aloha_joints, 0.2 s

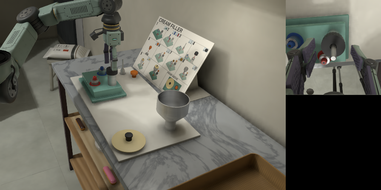R joints -52 107 69 104 68 105 140, 670 -30 164, 0 0 -100, -31 -95 0, 64. Torso joints 584. Camera 79 -909 664, 56 64 -53, 77 -64 5
[-0.900, 1.871, 1.198, 1.814, 1.179, 1.840, 2.438, 0.53, 0.584]

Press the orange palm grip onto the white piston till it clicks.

[-0.884, 1.945, 1.205, 1.700, 1.138, 1.858, 2.234, 0.53, 0.584]
